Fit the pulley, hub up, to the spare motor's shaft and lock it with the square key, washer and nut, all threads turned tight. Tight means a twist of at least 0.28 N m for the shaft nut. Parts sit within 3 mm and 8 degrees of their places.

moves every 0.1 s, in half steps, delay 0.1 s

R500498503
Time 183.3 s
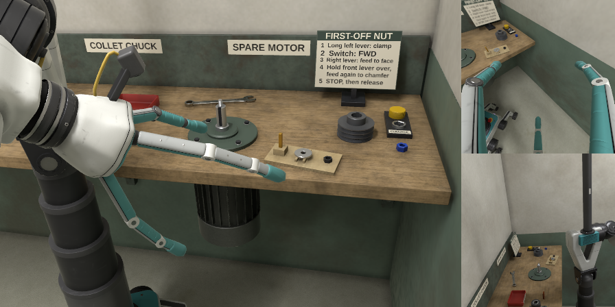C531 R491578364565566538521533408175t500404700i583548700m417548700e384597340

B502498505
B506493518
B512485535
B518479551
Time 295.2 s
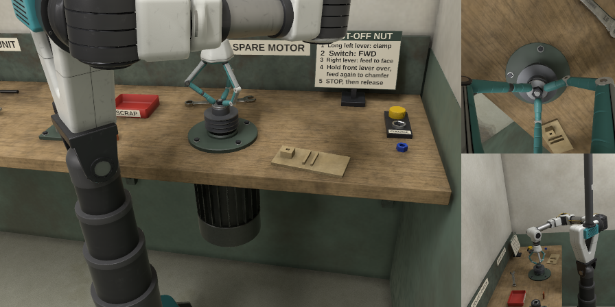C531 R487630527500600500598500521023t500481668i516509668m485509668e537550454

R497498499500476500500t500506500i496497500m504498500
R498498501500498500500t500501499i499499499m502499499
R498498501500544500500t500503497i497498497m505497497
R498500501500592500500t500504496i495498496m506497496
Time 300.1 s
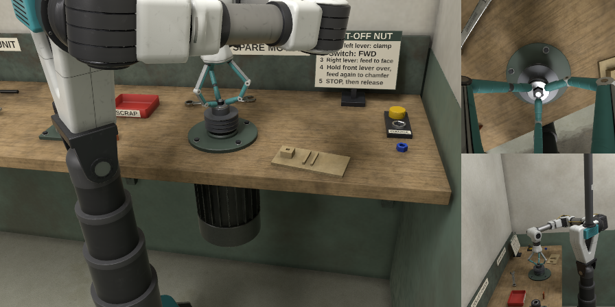C531 R487631527500600501537501407027t500480668i517510668m483511668e537555453

R496498500500426500500
R496498500500464500500t500505500i496497500m505497500
R498498501500486500500t500505500i495498500m501499499
R498498501500514500500t500504497i496498497m505497496
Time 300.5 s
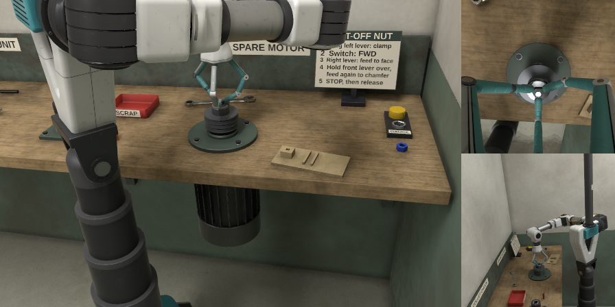C531 R487631527500600501578501437017t500485668i513507668m487508669e537553453

R498500501500552500500t500509493i490494493m512493492
R497500499500588500500t500512491i486492490m516491489
R498498501500608500500t500511493i487493492m514491491
R498496501500614500500t500510494
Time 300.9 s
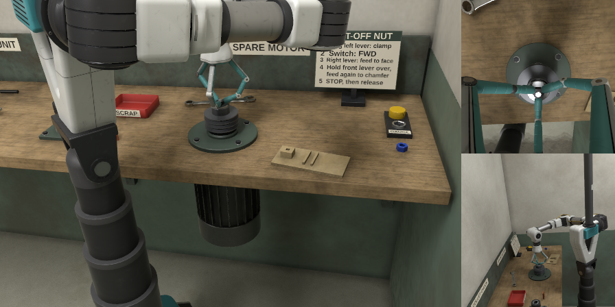C531 R487631527500600501563501422014t500488666i512507666m488507667e537554453

R498496501500614500500
R497496499500604500500
R497498499500586500500
R496498500500570500500
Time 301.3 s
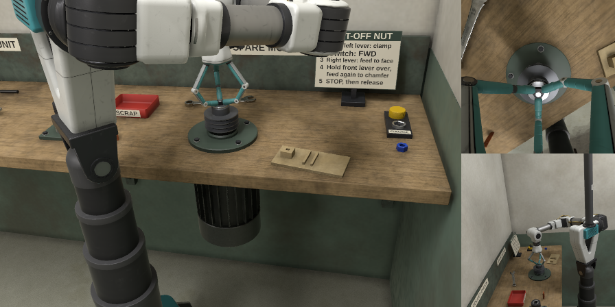C531 R487631527500600501496501400014t500488666i512506666m488508667e536557453

R497498502500560500500m514491492
R497498502500556500500t500512493i484493490m516489490
R498498501500556500500t500514492i481492489m517488489
R498498501502550499500t500515490i478491487m519486487
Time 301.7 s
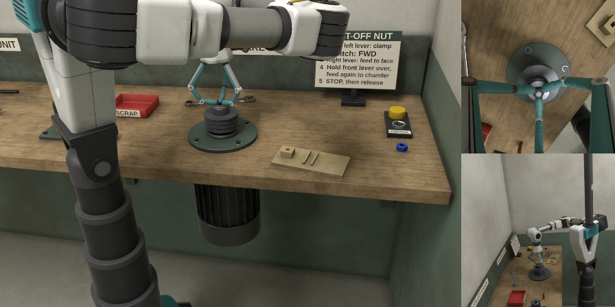C531 R487631527500600500461500408014t500488666i513506666m489508667e536558453

R498498501502540499500i479491487
R498498501500532500500t500514491m519486487
R498498501500526500500
R498498501500526500500
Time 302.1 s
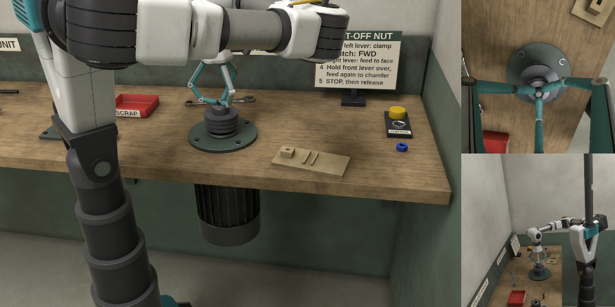C531 R487631527500600501443501418014t500488666i513506666m489509667e536559453

R498498501500524500500
R498498501500524500500
R498500501499524498500i477493487m518485487
R497500499501522497500
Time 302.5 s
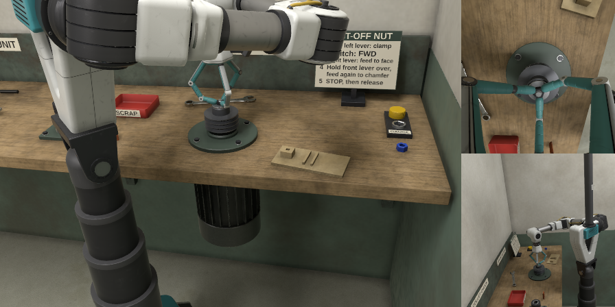C531 R487631527500600500432500427015t500488666i514505666m489509667e536559453

hold
hold
hold
hold
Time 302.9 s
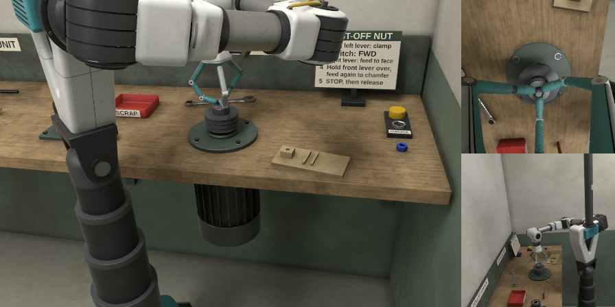C531 R487631527501600500426501433015t500488666i514505666m489509667e536560453

R497498502500508500500i476494486m518484487
R497498502500516500500
R497498502500522500500
R497498502502524499500
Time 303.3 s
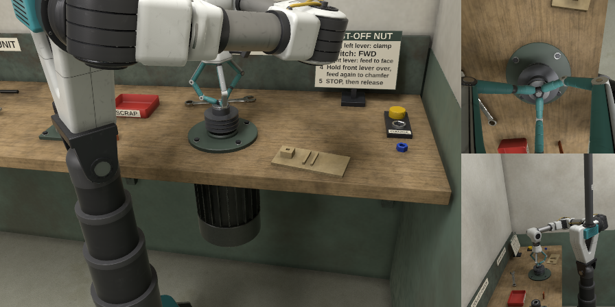C531 R487631527501600500423500437015t500488666i514505666m489510667e535560453

R497498499502524499500i475496486m517482487
R497498499502524499500
R497498499502524499500
R496500500500524500500
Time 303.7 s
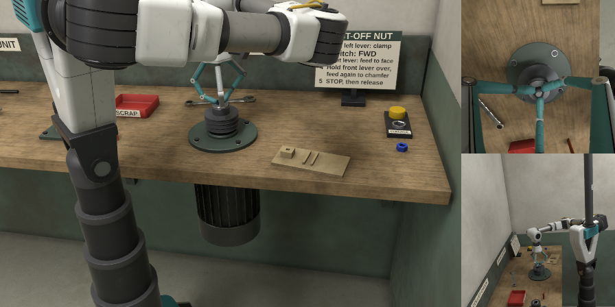C531 R487631527500600500416500446015t500488666i514505666m490510667e535561453

R496500500500524500500
R496500500500524500500t500515491i474498485m516480486
R496498500502524499500
R496498500502526499500
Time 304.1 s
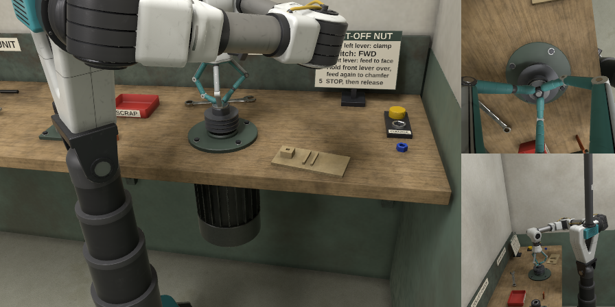C531 R487631527500600500409500458015t500488666i515504666m490511667e535562453

R496498500501526497500i472499485m516478486
R496500500501526497500
R496500500501524497500
R496500500502524499500i472500485m514477486
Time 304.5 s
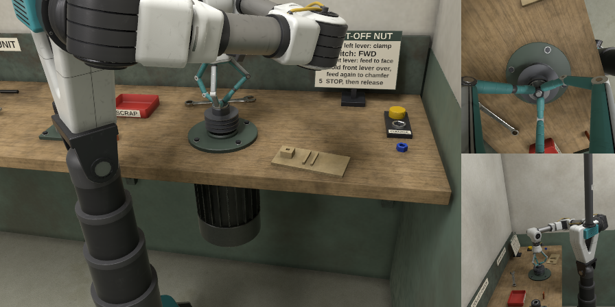C531 R487631527500600500405500469016t500488666i515504666m490511667e535562453

R496500500500520500500
R497500502500518500500i471501485m514476486
R497500502502516499500
R497498502502514499500
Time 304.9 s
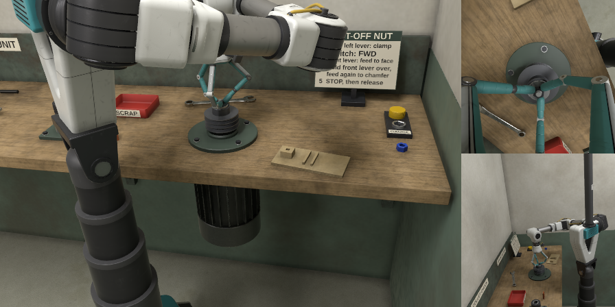C531 R487631527500600500402500480016t500487666i515504666m490511667e535563453

Ri471503484m513475486
hold
R497500502501504497500
Rm513474485
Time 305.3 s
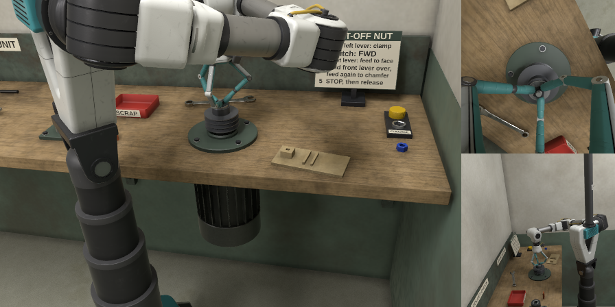C531 R487631527500600500401500484016t500488666i515504666m490511667e535563453

hold
hold
Rt500508496i485498493m509489494
Rt500499500i500499500m501500500
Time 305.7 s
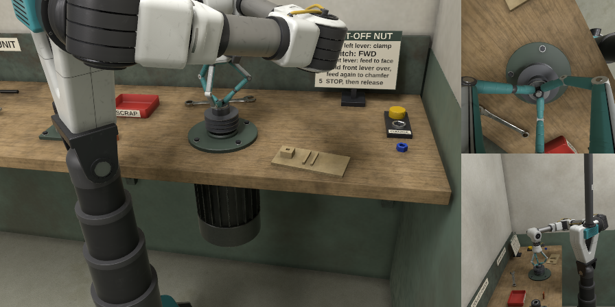C531 R487631527500600500401500485015t500488666i514504666m490511667e535563453

Ri501500500m500501500
Rt500499500i501501500m498501500
Rt500498500i501502500m497501500
R496498500t500497500i502502500m497501500
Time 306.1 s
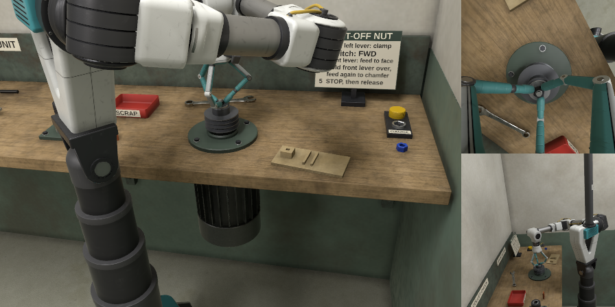C531 R487631527501600500401501486018t500486666i516504667m490512667e535563453

Rt500491500i506506500m492503500
Rt500492501i505506501m492501501
hold
Ri500502500m497499500
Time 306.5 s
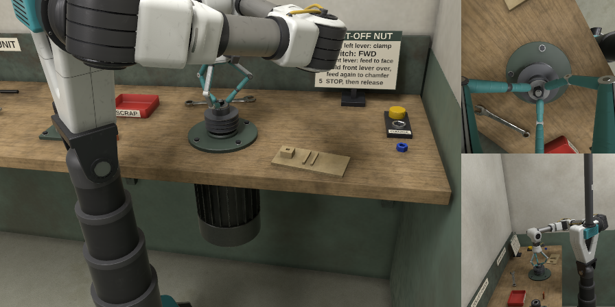C531 R487631527501600500401501486033t500477667i521510667m482514667e535563453

R497496499
R497492499m499499500
R497482499
R497472499e502496499
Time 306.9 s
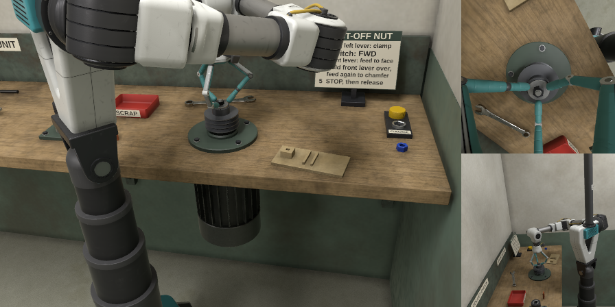C531 R487631527501600500401501486036t500476667i521512667m479512667e535563453

R498460497502496499500t500496500i503502500m497502500
R495448491506488499500
R493434483511478496500
R490424476518466492500
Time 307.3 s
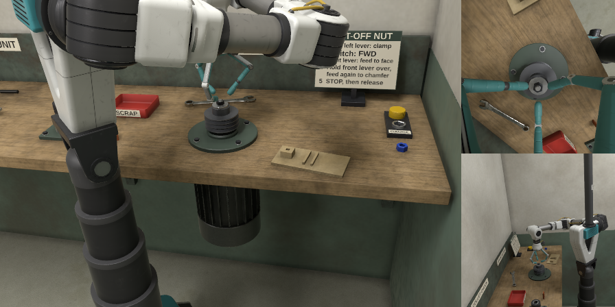C531 R487624526501600502402502482042t500472667i524514667m476514668e536561453

R488416468523458489500
R488414463527452487500
R487414461526452485500
R488422463523454484500
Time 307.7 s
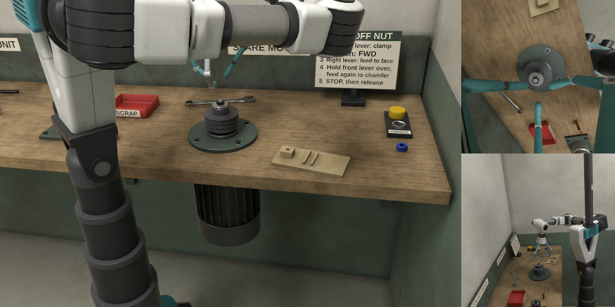C531 R485610522505598517409512460043t500472667i524514667m476514668e540554447

R488436472517462485500
R491454480512472488500
R494472490507484491500
R497486495502492496500
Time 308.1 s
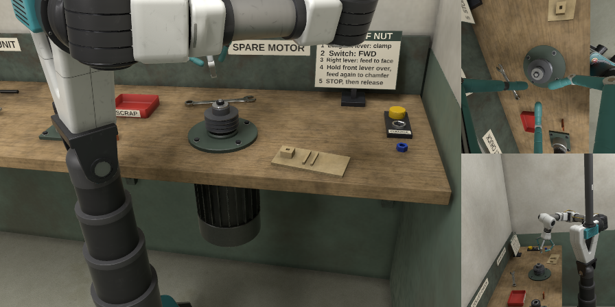C531 R484600518508595529421524444043t500472667i524514667m476514668e544547441

R497494499
hold
R496498500500500500500
R496498500
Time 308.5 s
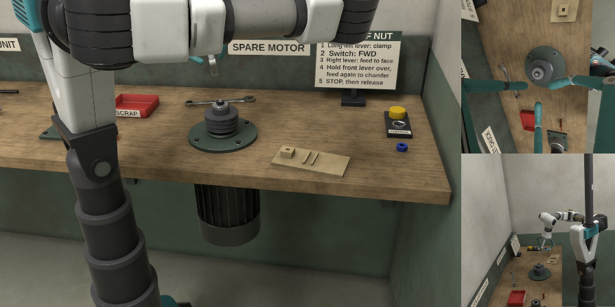C531 R484599518509595530422525442043t500472667i524514667m476514668e544546440

hold
hold
hold
hold
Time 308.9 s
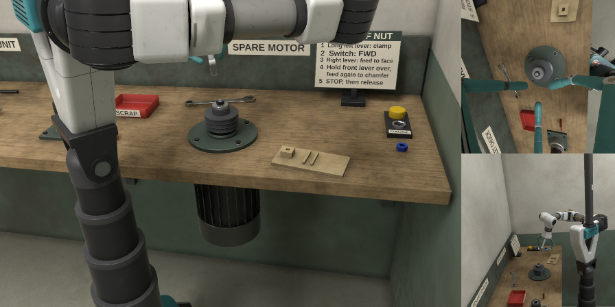C531 R484599518509595530422525442043t500472667i524514667m476514668e544546440

hold
hold
hold
hold
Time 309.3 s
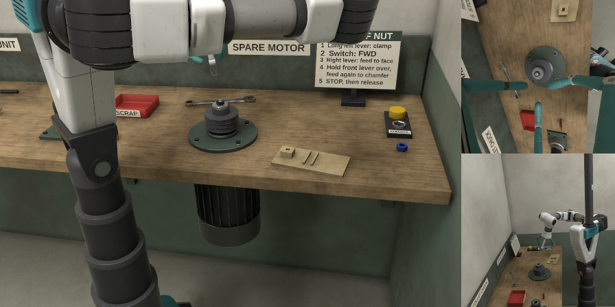C531 R484599518509595530422525442043t500472667i524514667m476514668e544546440

done
